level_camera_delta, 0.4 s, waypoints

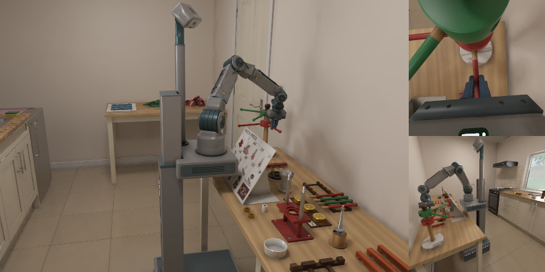R 441 544 2017, -6 96 26, 97 0 23, 11. Base. Camera 760, 0 29 96, 100 -1 0

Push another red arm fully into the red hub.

R497500513500500500489 B500500500
